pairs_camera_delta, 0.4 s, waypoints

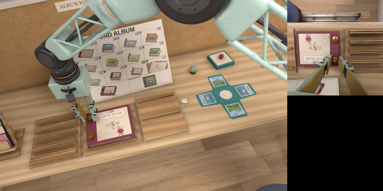R -232 84 913, 11 64 76, -99 11 4, 31. Base. Camera 778, -11 -64 -76

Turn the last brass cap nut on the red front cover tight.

position x=+0 y=+0 z=+0 rotation rx=-2.3 ry=-14.0 rz=-16.6 grip=-31 | base forward=+1 left=+0 turn_left=+0.0
